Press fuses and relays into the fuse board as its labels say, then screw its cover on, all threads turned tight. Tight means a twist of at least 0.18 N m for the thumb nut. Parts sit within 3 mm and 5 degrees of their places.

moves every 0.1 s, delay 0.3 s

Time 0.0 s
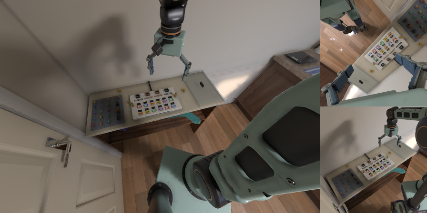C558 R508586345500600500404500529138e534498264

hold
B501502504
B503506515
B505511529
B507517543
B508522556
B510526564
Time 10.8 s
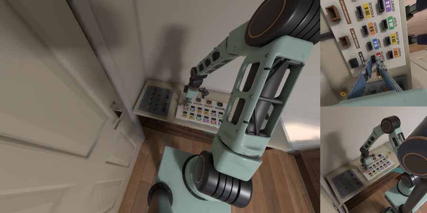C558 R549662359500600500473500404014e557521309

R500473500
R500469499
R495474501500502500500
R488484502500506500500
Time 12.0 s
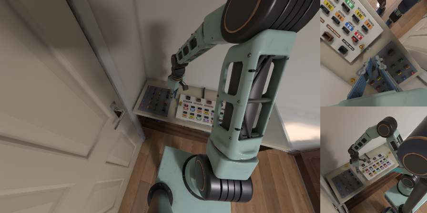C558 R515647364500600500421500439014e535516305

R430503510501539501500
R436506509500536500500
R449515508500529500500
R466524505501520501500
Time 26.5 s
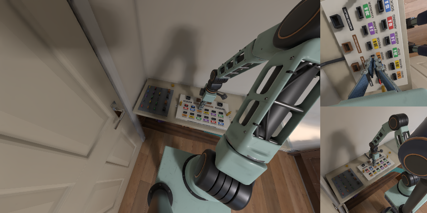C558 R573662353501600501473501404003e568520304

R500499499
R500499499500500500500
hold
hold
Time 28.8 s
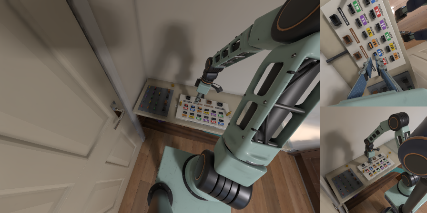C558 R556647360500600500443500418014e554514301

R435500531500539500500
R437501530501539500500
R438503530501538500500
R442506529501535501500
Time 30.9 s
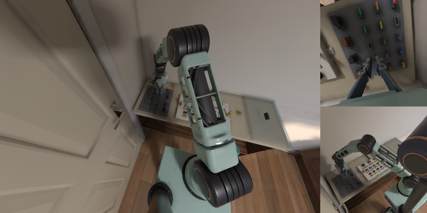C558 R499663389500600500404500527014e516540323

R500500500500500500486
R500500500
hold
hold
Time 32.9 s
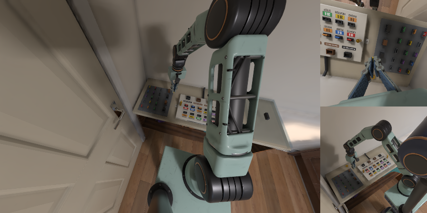C558 R531645374500600501405500469003e539518308

R563500471500467500500
R562501471500467499500
R560504472500468499500
R555510474500471499500
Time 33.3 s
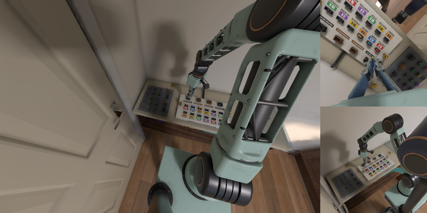C558 R558645361499600500430500428003e554513299

R542521481500478500500
R529529486499484500500
R516527493500491499500
R505519498
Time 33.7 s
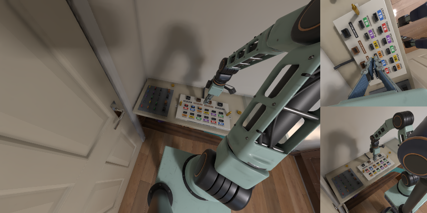C558 R580649351499600500465500406003e568514294

R500509499
hold
R500500500
hold
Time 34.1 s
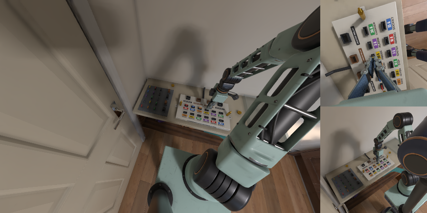C558 R585658349500600500473500404003e572518298

hold
R500502501
R500504501
R500507500
R500509500500499500500
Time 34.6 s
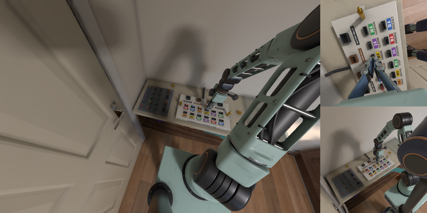C558 R584658349500600500473500404003e572518298

R500511499
R500514499
R500515500
hold
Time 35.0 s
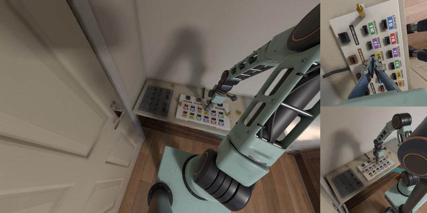C558 R585661349500600501474501404003e573520300

R500506500
R500501500
R500499500
hold
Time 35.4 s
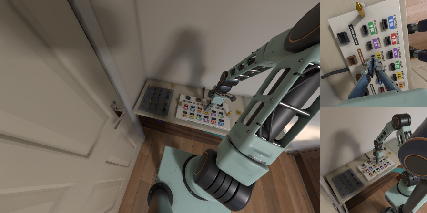C558 R585662349500600500474500404003e573520301

R500498500
hold
hold
R500499500500500500510
R500500500500500500508
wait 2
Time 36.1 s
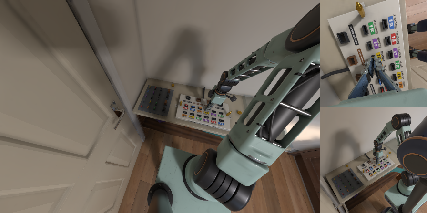C558 R584662349500600500474500404003e573520300

hold
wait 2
R500493500
R498483501500502500500
R489473504500505500500
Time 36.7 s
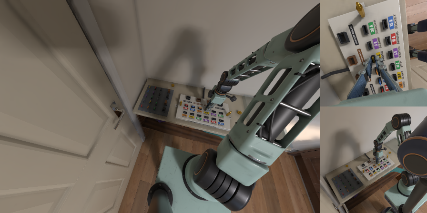C558 R584662349500600500474500404014e573520300

R478468510500510500500
R463474517499517500500
R451485522499522500500
R441493526499526500500
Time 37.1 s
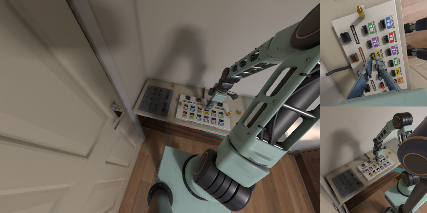C558 R581653350500600500468500405014e568515296

R439498526500528500500
R439500527500528500500
R439501527500528500500
R437501527500529501500
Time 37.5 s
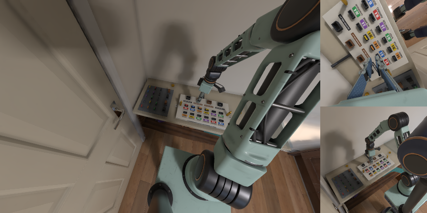C558 R559647360500600500438500422014e553514301

R439500526501528501500
R440500527501528500500
R440500527500528500500
R439501527500528500500
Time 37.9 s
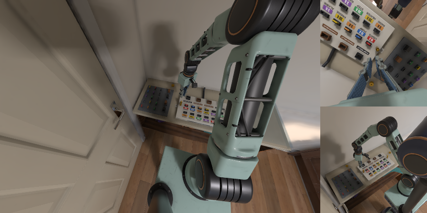C558 R533647372500600499411500454014e538519309

R438501527501529500500
R445503524501526500500
R452506521501523501500
R465515515501517501500
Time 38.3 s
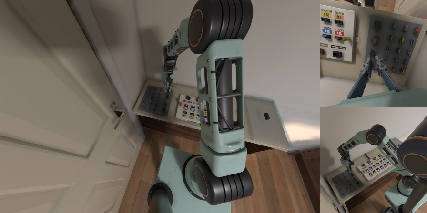C558 R506647384501600499400501495014e521528316

R480523509501510501500
R491523504
R498517502
R500509500500500500500
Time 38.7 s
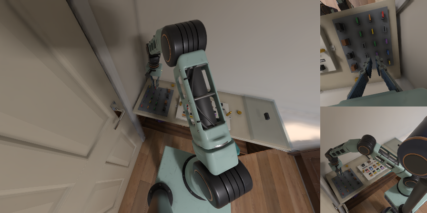C558 R488652392500600500403501524014e511539321

hold
hold
hold
hold
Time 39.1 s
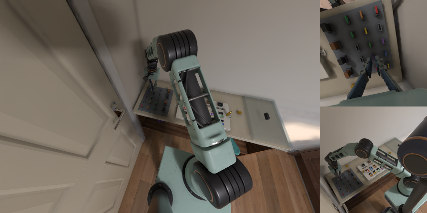C558 R486658393500600500404500527014e510542322

hold
R501507500
R501513500
R500515500
R499512500
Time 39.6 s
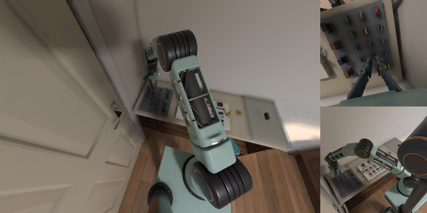C558 R487659393500600500404500527014e510543322

R500508500
hold
R500500500
R500500500500500500486
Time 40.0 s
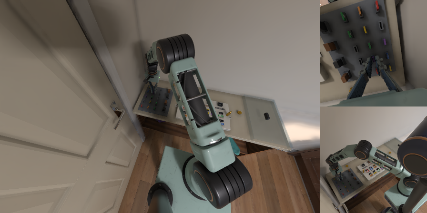C558 R487664392500600500404500527014e509546324

R500500500
hold
hold
hold
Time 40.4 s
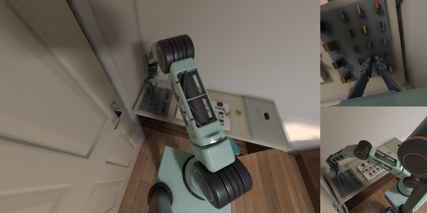C558 R487664393500600500404500527004e509546324

hold
hold
hold
R500493500
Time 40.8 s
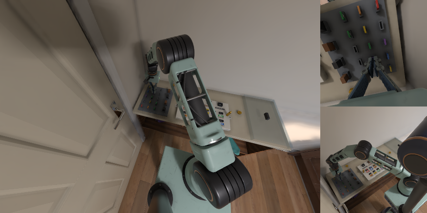C558 R487664392500600500404500527003e509546324

R501484499500499500500
R508471497500496500500
R518462492500493500500
R535462486500486500500
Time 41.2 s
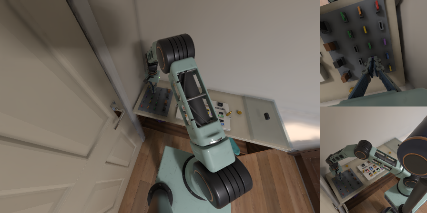C558 R487661392500600500403500526003e510544323

R551469479500479500500
R561482474499476500500
R566492472499474500500
R567499472499473500500
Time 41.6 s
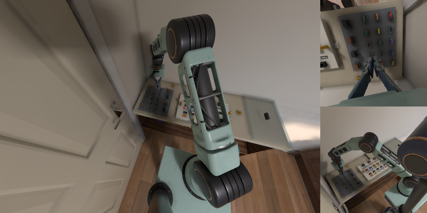C558 R501646387500600501400500506003e520528315

R568500472499472499500
R568500472499472499500
R568500471500472500500
R569500471500472500500
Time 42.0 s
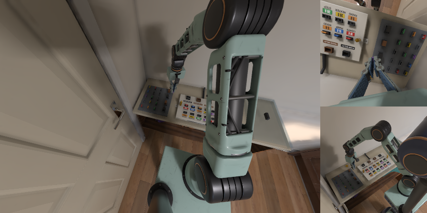C558 R530644374500600500406500467003e538518308

R569500471500472499500
R568500472499472499500
R567500472499472499500
R567505471500472500500e532500485
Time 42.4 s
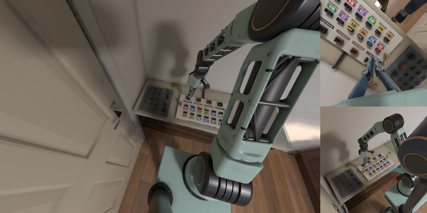C558 R559644361500600501427500431003e554513299

R563511473500474500500
R549521479500480499500
R535529486500486499500
R517527493500492499500
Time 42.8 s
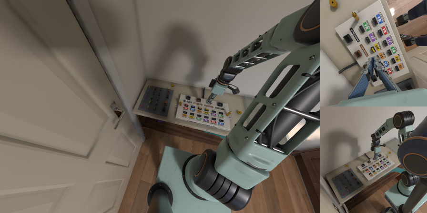C558 R587647350499600500460500408003e569513293

R506519498
R500509500
hold
hold
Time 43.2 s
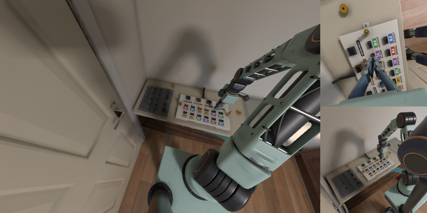C558 R597657345499600500473500404003e577519295

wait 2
R500502500
R500504500
R500507500500499500500
R500509499
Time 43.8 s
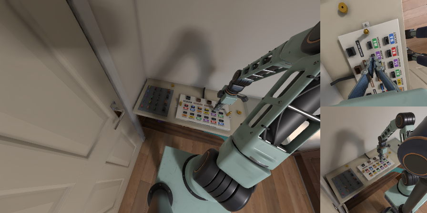C558 R596658346500600500473500404003e577519296

R500512499
R500514499
R501514499
R501511499
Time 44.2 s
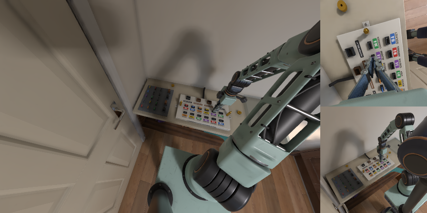C558 R596660346500600500474500404003e578521297

R501506499
R501501499
R501499499
hold
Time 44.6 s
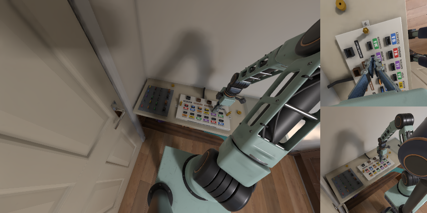C558 R597662346500600501474501404003e579521298

R501498499
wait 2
R501499499500501500510
R501500499500501500508
hold
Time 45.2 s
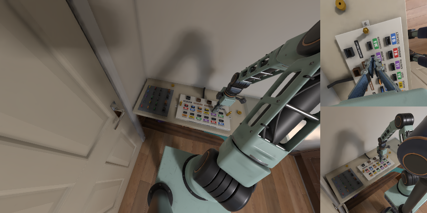C558 R596662345500600500474500404003e578521297

hold
hold
hold
hold
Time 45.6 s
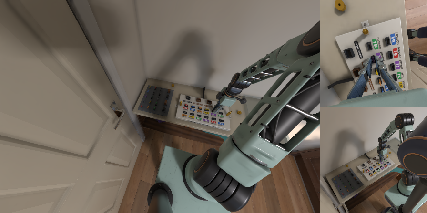C558 R597662345500600500473500404014e578521297

R499493500
R497483501
R489473502500505500500
R477469504499510500500
R460474508499516500500
R447485510500522500500
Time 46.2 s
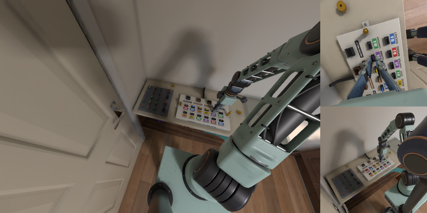C558 R596657346500600500472500404014e575517294

R439493512500526500500
R435498512499528500500
R433500512499529501500
R433501512500529501500
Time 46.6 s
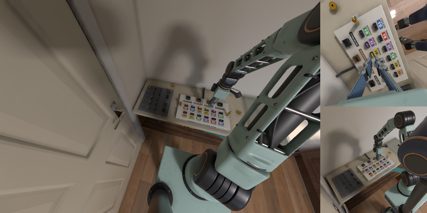C558 R577647349500600500447501415014e561511294

R435500512500528500500
R434500512500528500500
R432501512500529501500
R435500512500529501500
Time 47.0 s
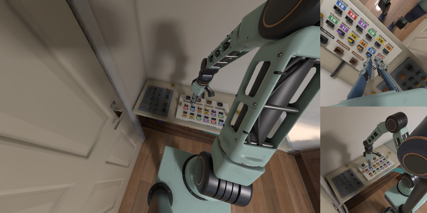C558 R549647354500600500417500444014e545511298

R436500512500528500500
R436501511500527500500
R439503511501526501500
R448506509501523501500
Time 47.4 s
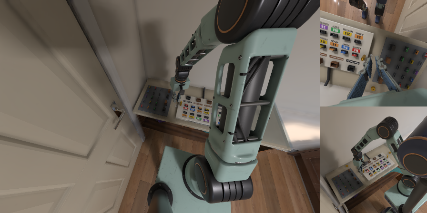C558 R520647360500600500401500484014e528514302

R462515507500517501500
R478523504500510500500
R492522502
R498517501501501501500
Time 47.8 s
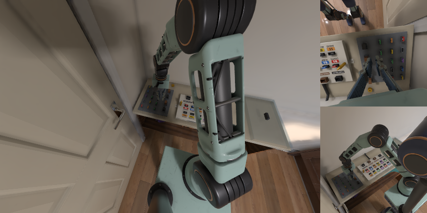C558 R496649364500600500402500520014e515520305

R500508500
hold
hold
R501500500
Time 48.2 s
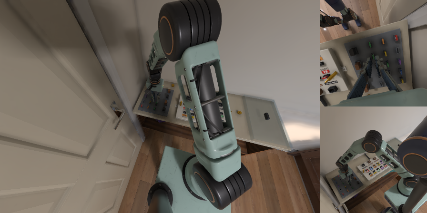C558 R492658365500600500403500526014e512524309

hold
hold
hold
R500507500500501500500
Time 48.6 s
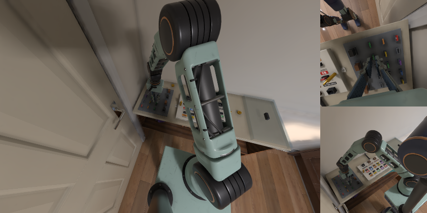C558 R492658365500600500403500526014e512524309

R500514500
R500516500
R500513500
R500508500
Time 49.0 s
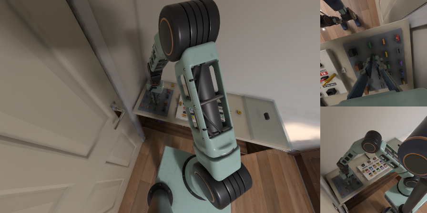C558 R492661365500600500404500527014e511526310

hold
R500501500
R500500500500500500486
hold
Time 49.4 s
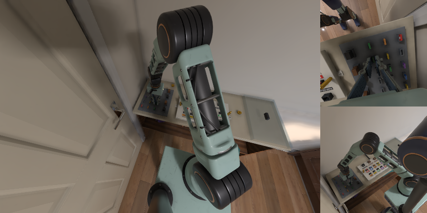C558 R492664365500600500404500527014e511528312

R500500500
hold
hold
hold
hold
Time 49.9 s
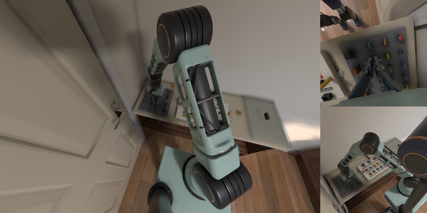C558 R492664365500600500404500527004e511528312

hold
hold
hold
R500493500
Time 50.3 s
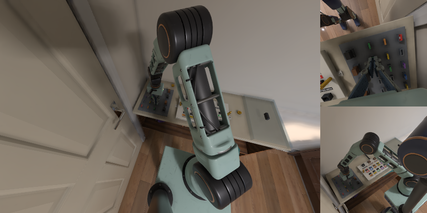C558 R492664365500600500404500527003e511528312

R502484500
R509471499500497500500
R519462497500493500500
R536462493500486500500
R553469490499480500500
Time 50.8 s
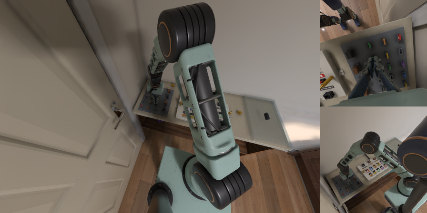C558 R493660365500600500404500526003e513524308

R566481488499475500500
R569493487499473499500
R572499486500472499500
R571500486500472500500
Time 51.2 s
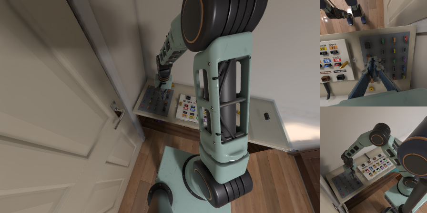C558 R511645362499600501400499503003e528513300

R573500486499471500500
R573500486500472499500
R572500486500472499500e531499492
R573500486500472499500
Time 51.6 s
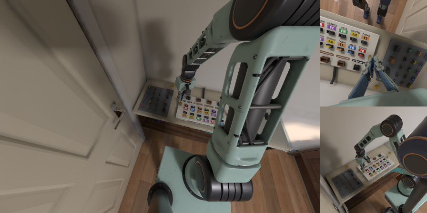C558 R542644355499600500408499462003e545510296

R574500486500471499500
R572501486500472499500
R570505486500473499500
R564510487500475499500
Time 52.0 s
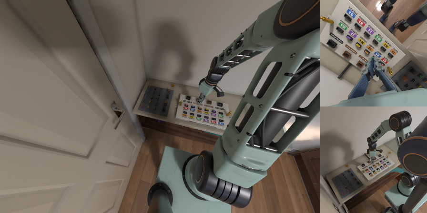C558 R573644349499600500431500428003e560510292

R552521490500479499500
R535529493501486499500
R517527497501493499500
R506519499500497499500
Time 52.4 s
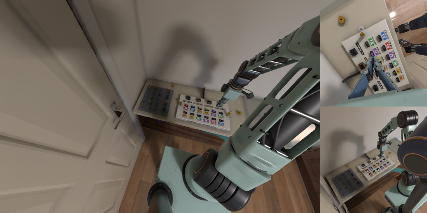C558 R601648343499600500463499407003e576516291

R500509501
R499503501
hold
hold
